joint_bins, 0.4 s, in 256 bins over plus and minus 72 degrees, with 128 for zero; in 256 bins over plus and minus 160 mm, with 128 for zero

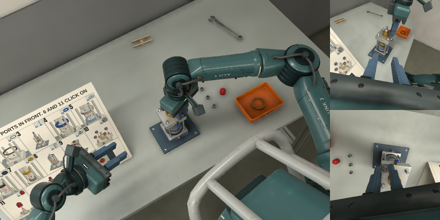R joints 96 19 -85 89 -84 97 -131, 467 -36 155, 0 1 -100, -37 93 1, 18. L joints 89 81 -81 122 -49 44 -43, 418 180 228, 31 -83 -47, -94 -35 -1, 30. Torso joints 335. Base. Camera 43 138 1019, 46 -14 -88, -47 -88 -11

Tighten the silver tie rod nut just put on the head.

128 128 128 128 128 128 128 0 128 128 128 128 128 128 128 70 128 128 128 128
